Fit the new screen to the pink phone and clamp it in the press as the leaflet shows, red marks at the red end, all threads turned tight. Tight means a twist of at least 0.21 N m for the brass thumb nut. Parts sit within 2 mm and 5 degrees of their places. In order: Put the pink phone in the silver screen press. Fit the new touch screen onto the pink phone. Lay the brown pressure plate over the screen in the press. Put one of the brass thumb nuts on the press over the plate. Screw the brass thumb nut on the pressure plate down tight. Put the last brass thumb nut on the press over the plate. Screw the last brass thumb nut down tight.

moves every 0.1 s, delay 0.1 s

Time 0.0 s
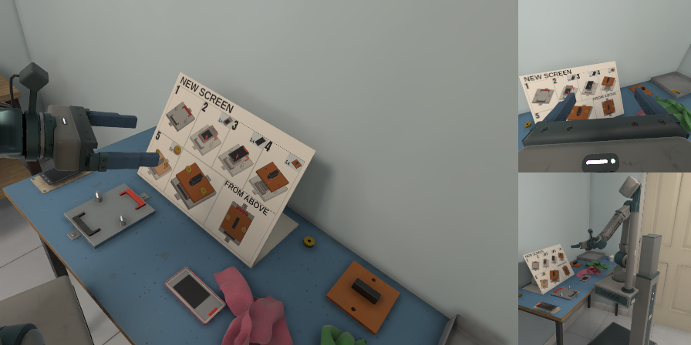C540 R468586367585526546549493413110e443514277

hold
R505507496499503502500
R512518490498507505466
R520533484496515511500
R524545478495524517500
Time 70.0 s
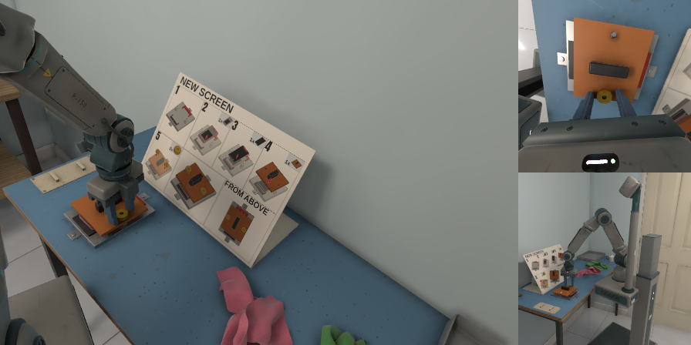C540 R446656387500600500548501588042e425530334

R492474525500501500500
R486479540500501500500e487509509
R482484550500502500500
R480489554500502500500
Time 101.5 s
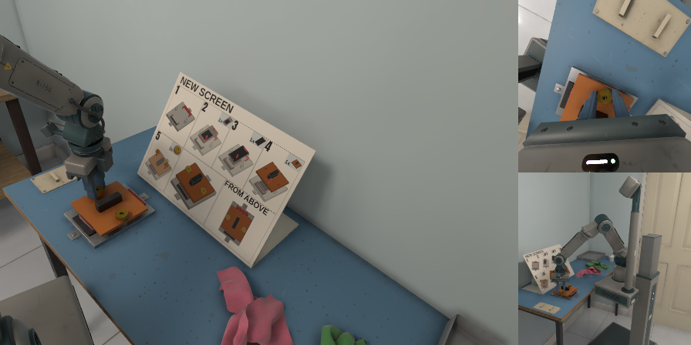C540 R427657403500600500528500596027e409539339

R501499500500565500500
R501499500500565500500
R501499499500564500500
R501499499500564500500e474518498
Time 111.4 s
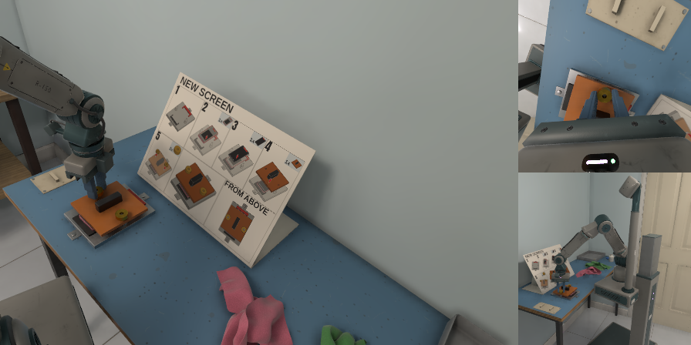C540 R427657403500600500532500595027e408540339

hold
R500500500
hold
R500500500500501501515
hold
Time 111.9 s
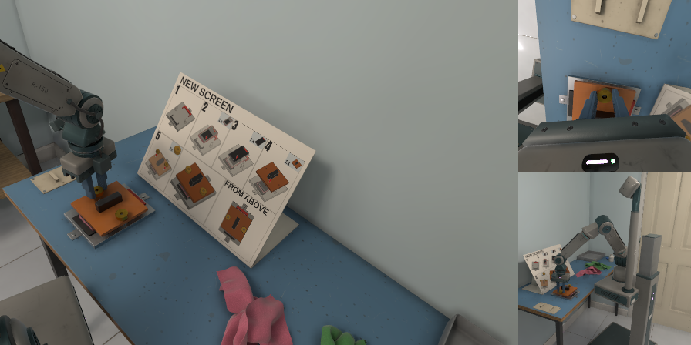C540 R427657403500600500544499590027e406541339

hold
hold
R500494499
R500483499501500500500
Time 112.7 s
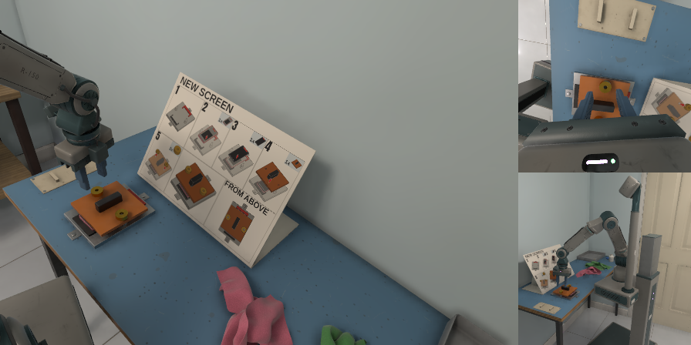C540 R427644402499600508544493589042e408534331

R503459481517500502500
R503462477516500502500
R503468475514500501500
R503475477510500501500
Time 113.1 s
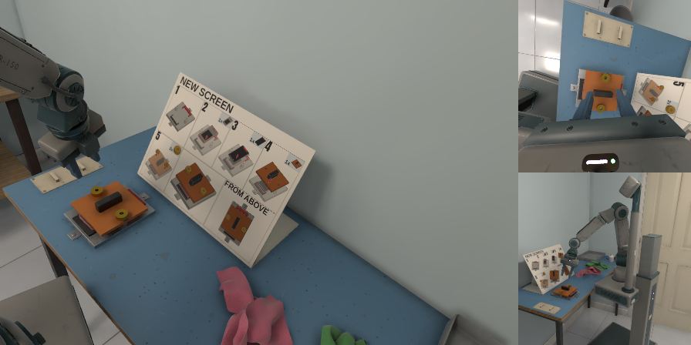C540 R428628394496595530545475586042e420520309

R502485484506500501500
R501493493
hold
R499500500
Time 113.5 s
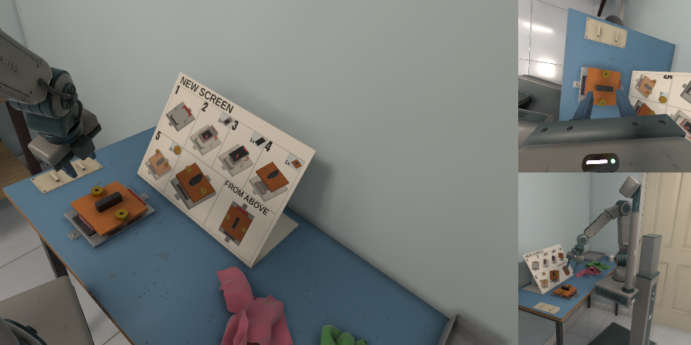C540 R429623389495593538545469584042e435515296

hold
hold
hold
hold
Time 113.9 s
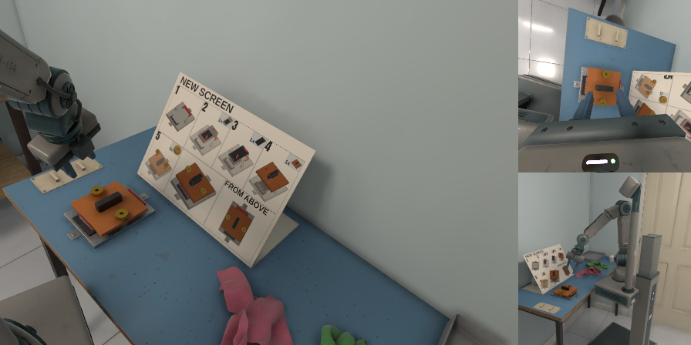C540 R429623389495593537545469584042e434515296

hold
hold
hold
hold
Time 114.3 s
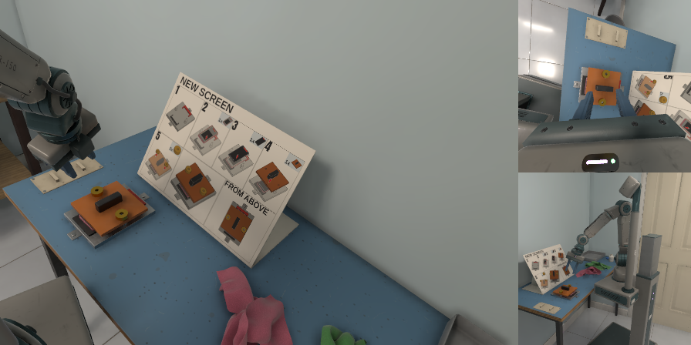C540 R429623389495593537545469584042e434515296

hold
hold
hold
hold
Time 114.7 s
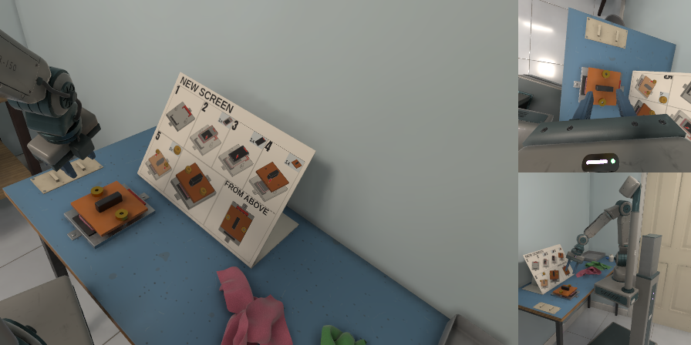C540 R429623389495593537545469584042e434515296

done
